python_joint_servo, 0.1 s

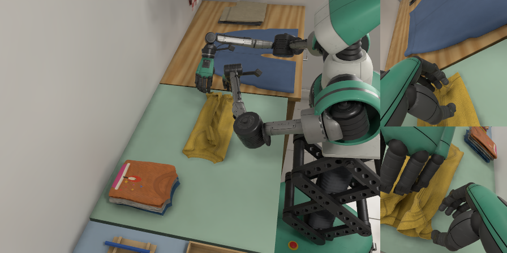R joints 56 39 -35 69 87 -90 -75, 556 -249 67, 0 0 -100, 3 100 0, 37, tips 15 21 124, 21 72 125, 4 73 126, -13 73 122, -28 75 109. L joints 74 1 -80 80 67 -57 -5, 431 -218 74, 0 0 -100, -18 98 0, 35, tips 15 -22 124, 21 -72 126, 4 -73 125, -13 -73 122, -27 -75 109. Torso joints 234. Base. Camera 267 1043 1067, 21 -70 -68, -97 -24 -6
right.servo_j([0.970, 0.679, -0.603, 1.200, 1.517, -1.567, -1.304])
right.gripper.move(0.037)
right.move_thumb(0.015, 0.021, 0.124)
right.move_index(0.021, 0.072, 0.125)
right.move_middle(0.004, 0.073, 0.126)
right.move_ring(-0.013, 0.073, 0.122)
right.move_little(-0.028, 0.075, 0.109)
left.servo_j([1.286, 0.023, -1.394, 1.394, 1.178, -1.003, -0.087])
left.gripper.move(0.035)
left.move_thumb(0.015, -0.022, 0.124)
left.move_index(0.021, -0.072, 0.126)
left.move_middle(0.004, -0.073, 0.125)
left.move_ring(-0.013, -0.073, 0.122)
left.move_little(-0.027, -0.075, 0.109)
torso.move(0.234)
base.move(0.000, 0.000, 0.000)

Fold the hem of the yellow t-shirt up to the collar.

right.servo_j([0.973, 0.667, -0.612, 1.178, 1.513, -1.570, -1.334])
right.move_thumb(0.015, 0.020, 0.124)
right.move_little(-0.027, 0.075, 0.109)
left.servo_j([1.302, -0.054, -1.422, 1.260, 1.286, -0.964, -0.248])
left.move_thumb(0.015, -0.021, 0.125)
left.move_index(0.022, -0.072, 0.125)
left.move_middle(0.004, -0.072, 0.125)
left.move_ring(-0.012, -0.073, 0.122)
